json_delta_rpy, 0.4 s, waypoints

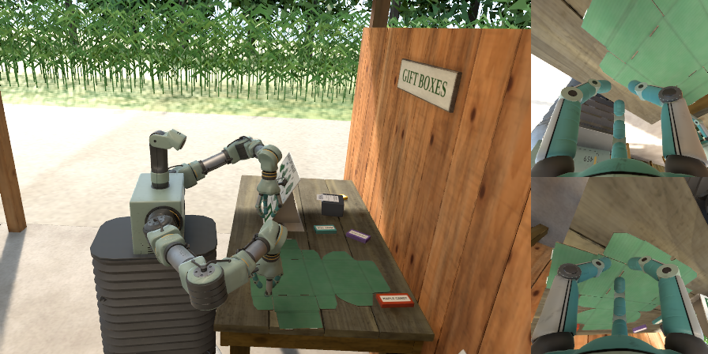R 384 -306 89, 1 23 -97, 7 97 23, 29, tips 0 -23 147, 19 11 146, -19 11 146. L 437 32 194, -1 -8 -100, 89 -46 3, 29, tips 0 23 146, 20 -11 147, -19 -12 146. Base. Camera 168 -1367 904, 17 92 -36, 99 -16 5

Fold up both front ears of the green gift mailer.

{"right": {"position": {"x": -0.1, "y": 0.3, "z": 0.1}, "rotation": {"roll": -0.1, "pitch": 0.0, "yaw": 0.0}, "thumb": {"thumb_x": 0.0, "thumb_y": -0.5, "thumb_z": -0.7}, "index": {"index_x": 0.3, "index_y": 0.1, "index_z": 0.1}, "middle": {"middle_x": -0.3, "middle_y": 0.1, "middle_z": 0.1}}, "left": {"position": {"x": -11.7, "y": 13.3, "z": -18.1}, "rotation": {"roll": 0.3, "pitch": 6.9, "yaw": 52.5}, "thumb": {"thumb_x": 0.0, "thumb_y": -0.2, "thumb_z": -0.2}, "index": {"index_x": -0.2, "index_y": -0.7, "index_z": -0.1}, "middle": {"middle_x": -0.3, "middle_y": -0.3, "middle_z": 0.1}}, "base": {"forward": 0.1, "left": 0.1, "turn_left": 0.0}}
